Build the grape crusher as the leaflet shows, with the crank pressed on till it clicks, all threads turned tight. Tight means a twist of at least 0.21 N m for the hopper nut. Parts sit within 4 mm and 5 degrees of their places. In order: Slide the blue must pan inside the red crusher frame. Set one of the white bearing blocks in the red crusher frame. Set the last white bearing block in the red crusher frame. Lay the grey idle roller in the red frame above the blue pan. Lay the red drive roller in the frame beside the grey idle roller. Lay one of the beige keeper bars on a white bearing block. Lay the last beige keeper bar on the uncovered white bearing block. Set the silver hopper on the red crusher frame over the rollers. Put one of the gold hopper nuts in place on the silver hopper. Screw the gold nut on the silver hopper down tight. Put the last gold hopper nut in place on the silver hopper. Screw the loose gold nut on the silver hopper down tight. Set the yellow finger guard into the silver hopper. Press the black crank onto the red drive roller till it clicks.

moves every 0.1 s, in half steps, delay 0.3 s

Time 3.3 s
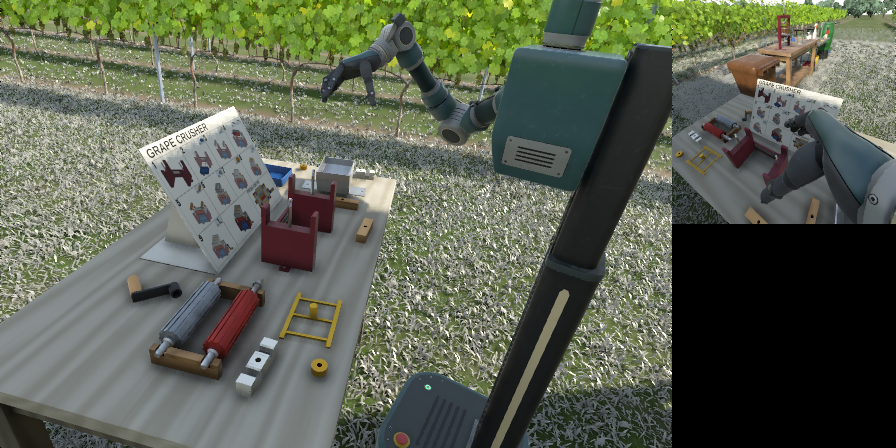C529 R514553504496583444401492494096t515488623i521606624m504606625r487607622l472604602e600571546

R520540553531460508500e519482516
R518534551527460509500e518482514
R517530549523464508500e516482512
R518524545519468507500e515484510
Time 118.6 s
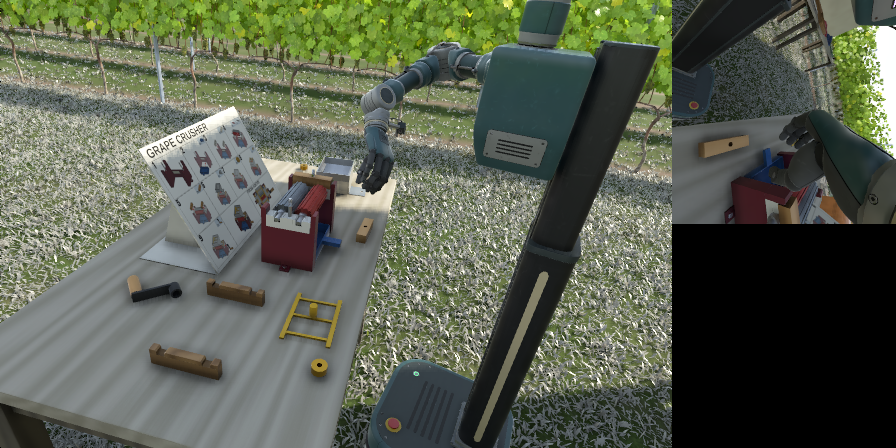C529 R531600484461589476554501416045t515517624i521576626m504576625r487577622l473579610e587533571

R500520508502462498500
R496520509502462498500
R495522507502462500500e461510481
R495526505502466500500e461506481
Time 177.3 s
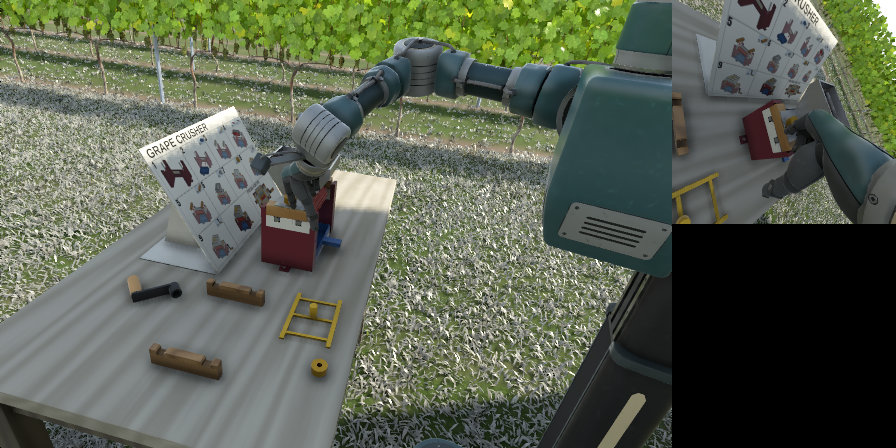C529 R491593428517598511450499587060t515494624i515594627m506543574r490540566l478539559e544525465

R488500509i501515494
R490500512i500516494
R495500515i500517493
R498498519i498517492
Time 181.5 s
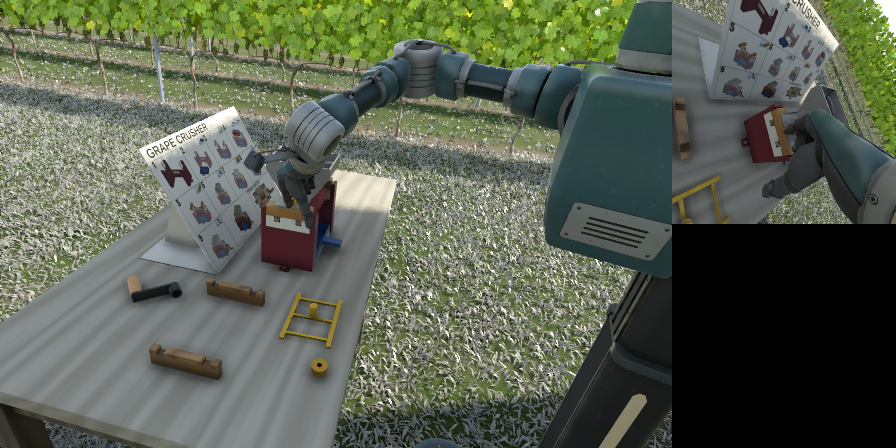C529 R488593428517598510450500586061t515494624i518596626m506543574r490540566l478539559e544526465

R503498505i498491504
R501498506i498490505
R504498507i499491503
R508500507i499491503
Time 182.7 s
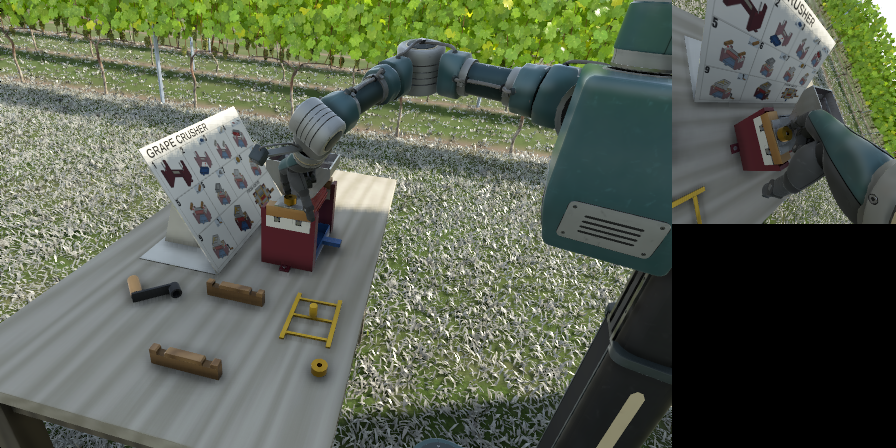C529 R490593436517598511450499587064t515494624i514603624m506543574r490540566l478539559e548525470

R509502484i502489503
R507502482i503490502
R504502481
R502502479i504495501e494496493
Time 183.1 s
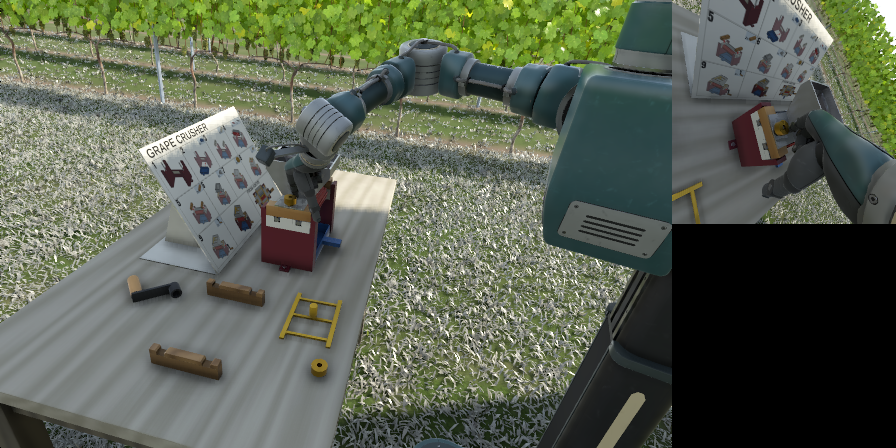C529 R493593435517598511451499587063t515494624i512599625m506543574r490540566l478539559e548525470

R498502482i504499500
R497500484i504503500
R495500487i504506499
R493500487i503508499
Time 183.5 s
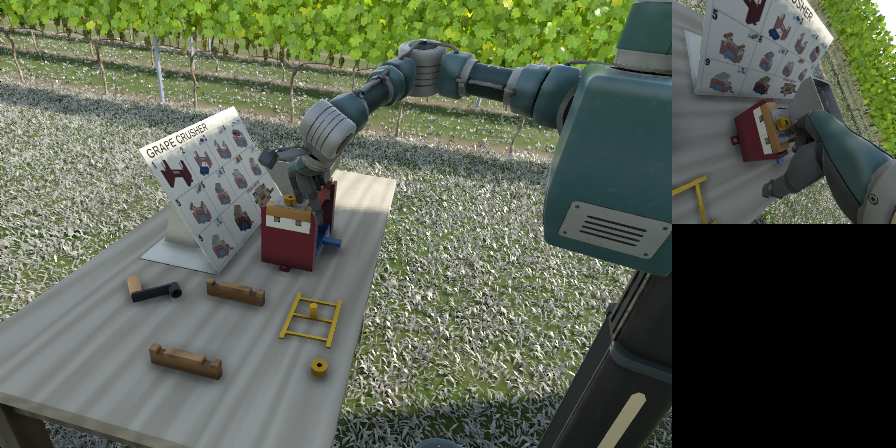C529 R494593432517598511451499587058t515494624i513590627m506543574r490540566l478539559e547525469

R491500488i502509499
R490500490i502510498
R487500495i501510498
R487498497i501510498
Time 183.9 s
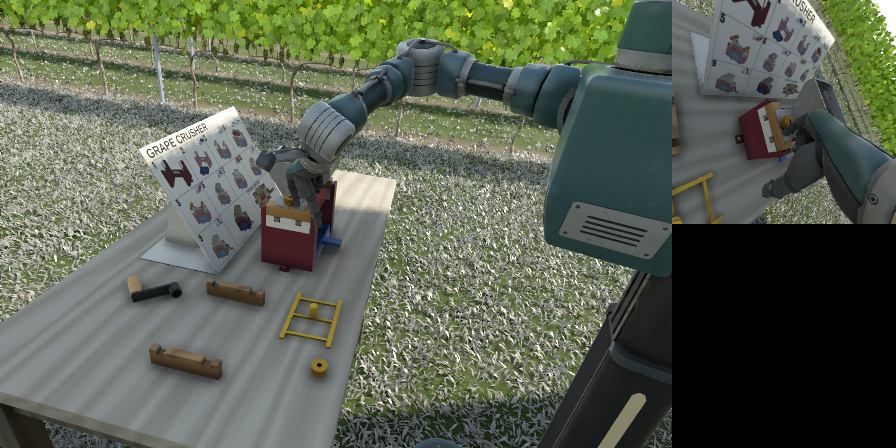C529 R493593430517598511450499587059t515494624i516591627m506543574r490540566l478539559e546525467

R487498499i500512497
R486498503i500513497
R487498507i500513496
R488498511i500516495
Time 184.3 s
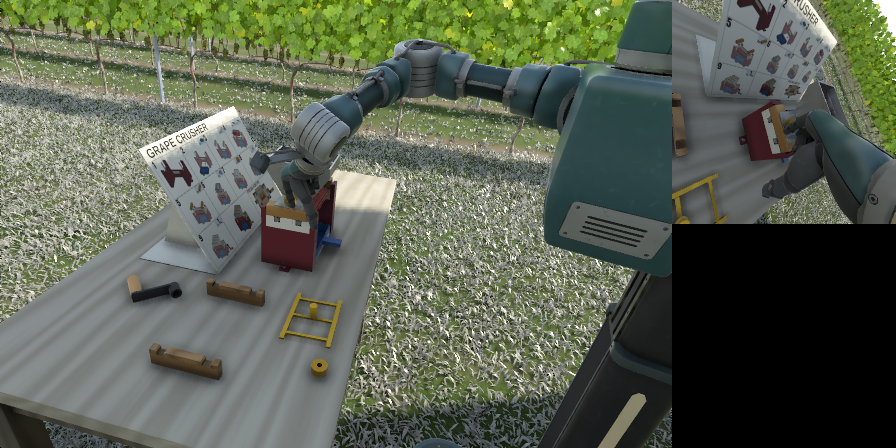C529 R491593428517598511450500587060t515494624i517593627m506543574r490540566l478539559e545526465

R488498513i499518494
R493498516i498519493
R499498516i498514494
R503498514i497508496
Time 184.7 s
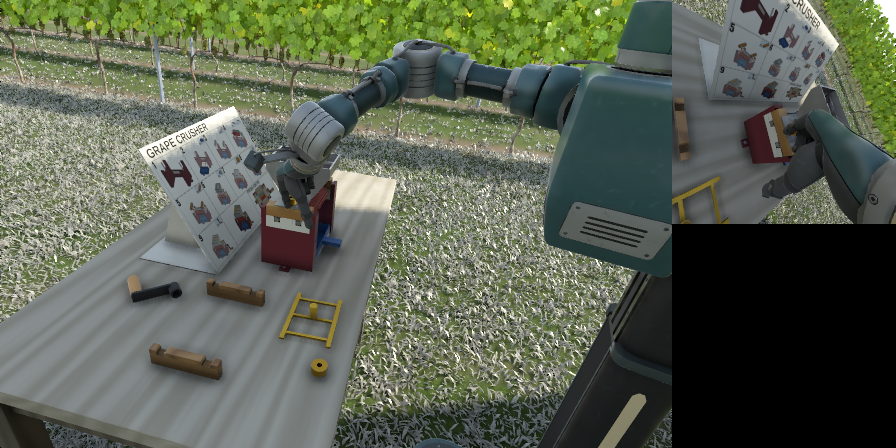C529 R488593429517598510449500586060t515494624i518595627m506543574r490540566l478539559e544526465

R502498510i497504497
R504500507i496501498
R506500507i497500498
R508500507i498499498
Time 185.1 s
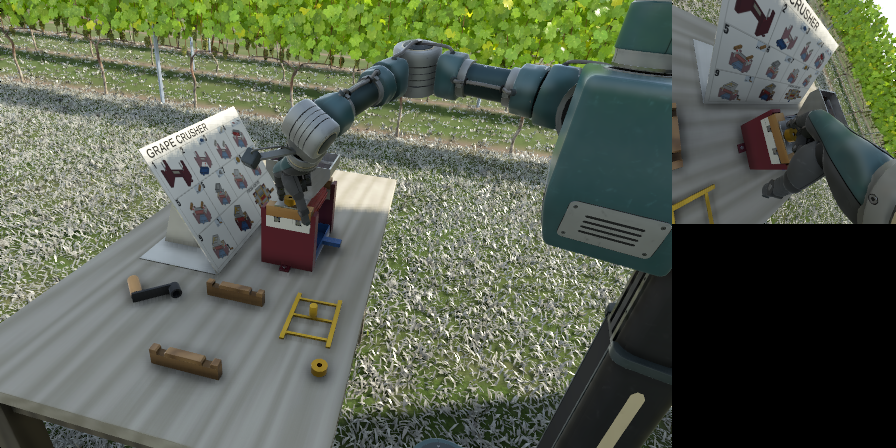C529 R487593432517598511450499587067t515494624i516608623m506543574r490540566l478539559e545525467

R509500506
R511500504
R513498501i501497501
R512498500i501493504
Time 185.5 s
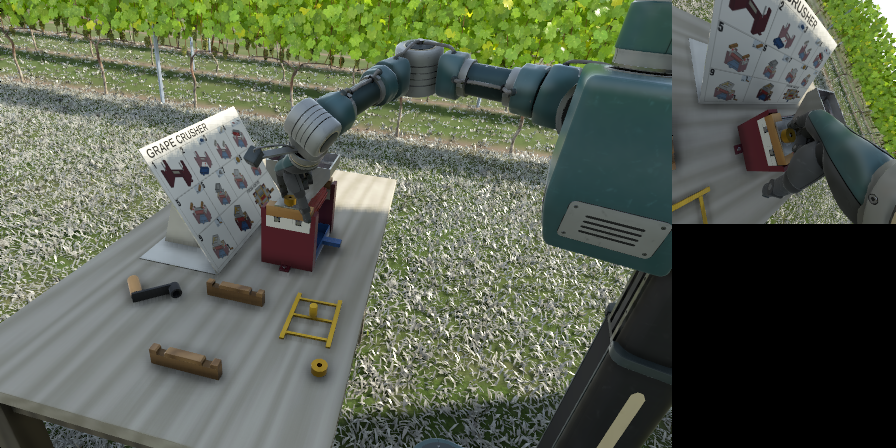C529 R488593434517598511450499587066t515494624i514607623m506543574r490540566l478539559e547525468

R512498498i502492504
R511500496
R512500491i501492503
R514502487i500491503
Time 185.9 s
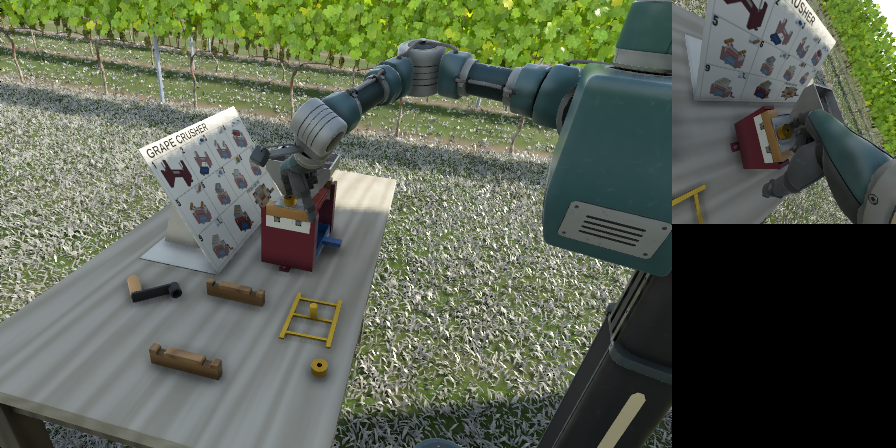C529 R490593435517598511450499587065t515494624i514605623m506543574r490540566l478539559e548525470

R511502485i500489503e497498496
R508502482i500487504e497496496
R508502480i501485504
R506502478i502485504
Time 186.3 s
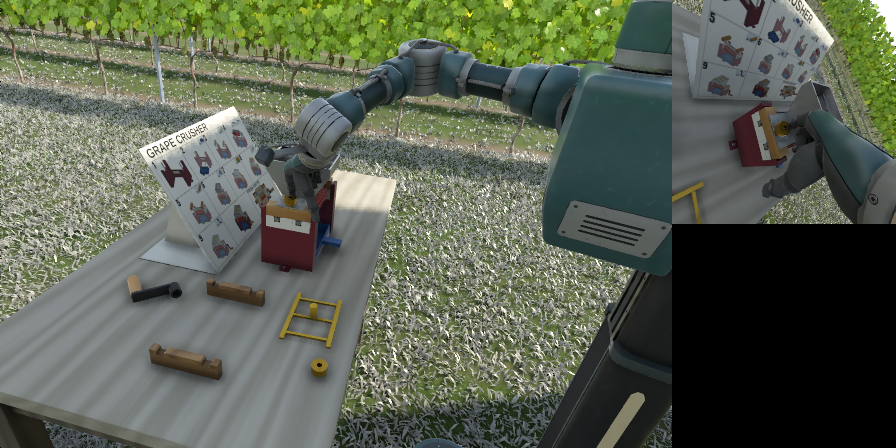C529 R492593435517598511450499587066t515494624i515607623m506543574r490540566l478539559e548525470

R501502477i503484504
R497502476i504485503
R494502483i504495501
R493500487i502504500
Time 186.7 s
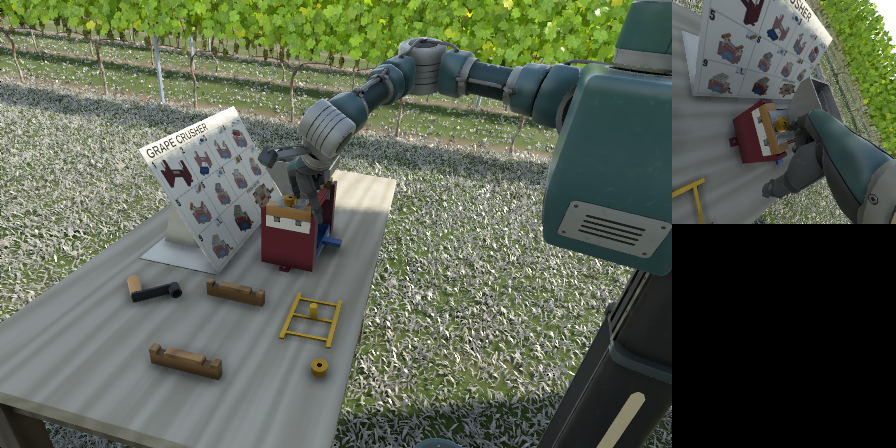C529 R494593433517598511451499587061t515494624i512597626m506543574r490540566l478539559e547525469

R494500491i500509498
R492498491i499509498
R491498494i499510498
R489498496i499511498
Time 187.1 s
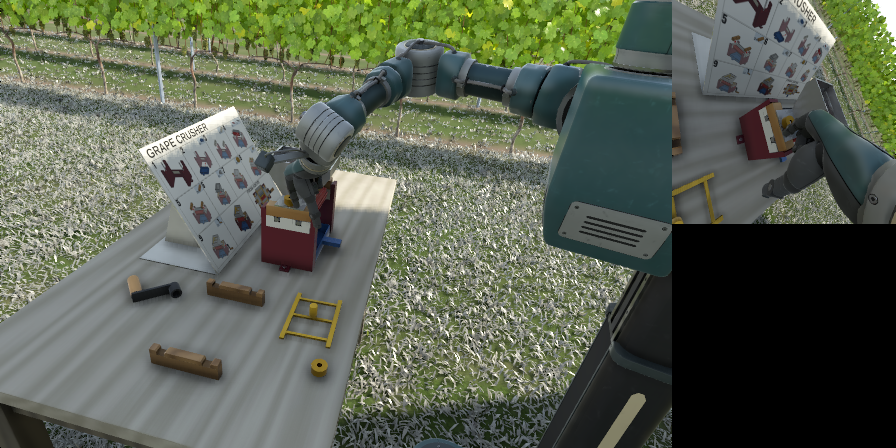C529 R492593430517598511450499587058t515494624i516591628m506543574r490540566l478539559e546525467

R488500500i500511497
R486500503i500512496
R487498507i500513496
R488498509i500517495
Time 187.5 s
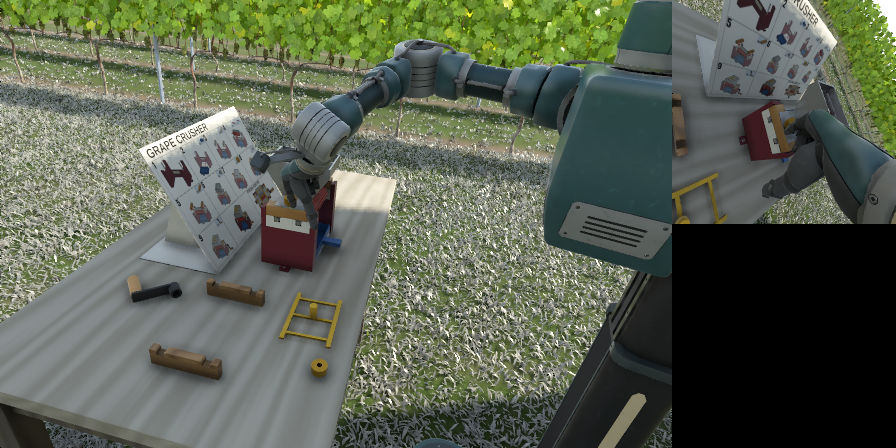C529 R491593428517598511450500587060t515494624i515593627m506543574r490540566l478539559e545526466

R490498512i501519494
R491498514i501521493
R491498518i501523492
R494500522i501524491
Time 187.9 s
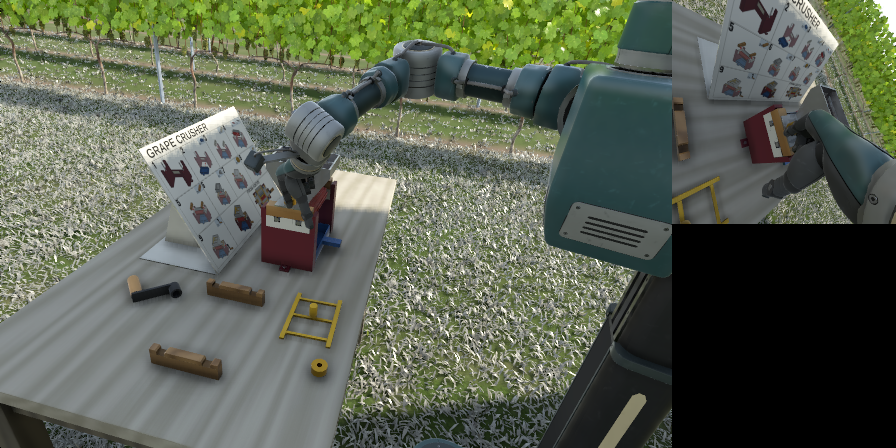C529 R488593429518598510450500587058t515494624i514589628m506543574r490540566l478539559e544526465

R502500522i499521491
R509498512i498503497
R508496507i499491504
R506498507i499489505
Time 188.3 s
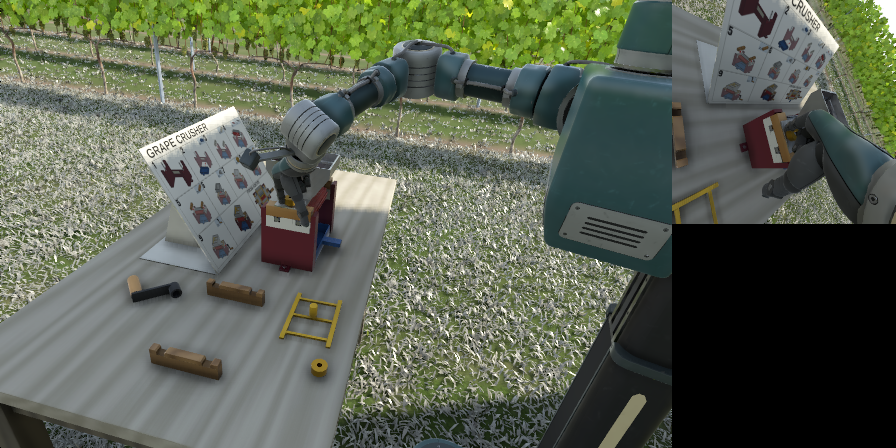C529 R487593432517598511450500587068t515494624i516609622m506543574r490540566l478539559e545526467

R507500505i500490504
R511500504i500493502
R513500501i499493502
R514500499i499492502
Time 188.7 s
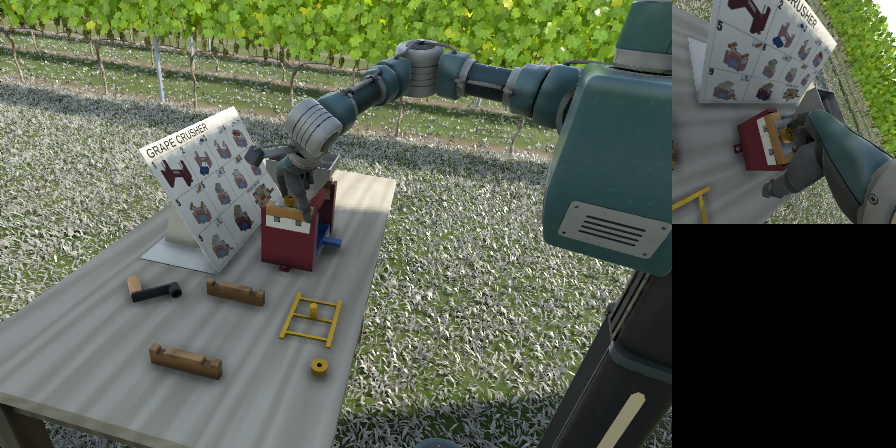C529 R488593435517598511450499587065t515494624i515605624m506543574r490540566l478539559e547526468

R515500495i499491502
R515500493i499490503
R514500491i499489503e500496500
R514500487i499487503
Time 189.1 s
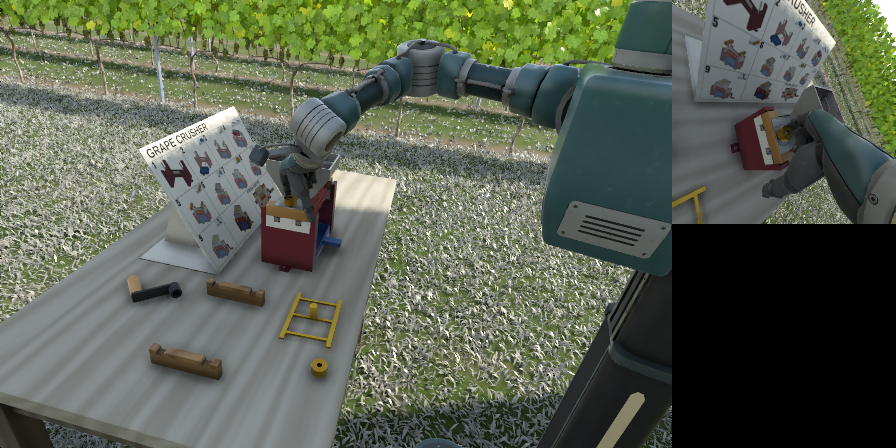C529 R490593436517598511450499587065t515494624i516604624m506543574r490540566l478539559e548525470

R513502483i499486503
R512502481i500485504
R508502480i502487503
R500502482
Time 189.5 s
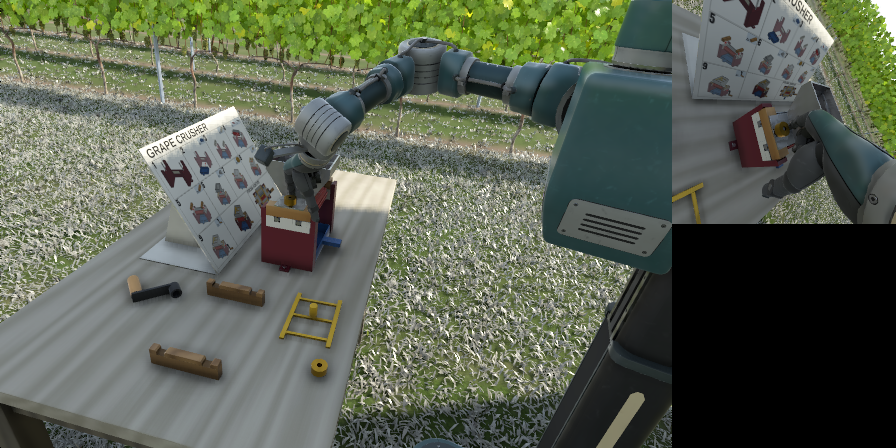C529 R492593435517598511450499587065t515494624i514604624m506543574r490540566l478539559e548525470

R496502482i503496501
R497500484i503502500
R497500486i503505500
R496500489i502507499
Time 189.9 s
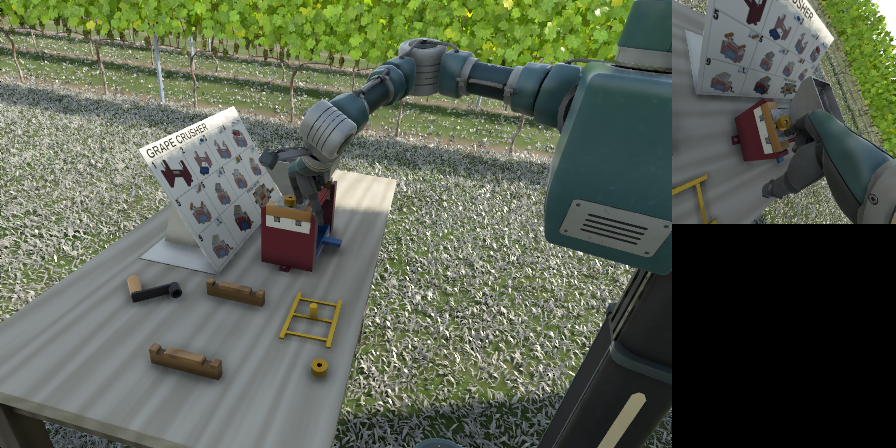C529 R493593432517598511450499587057t515494624i514588627m506543574r490540566l478539559e547525469

R494498489i501508498
R490498490i500509498
R489498494i500510498
R489500498i500510497
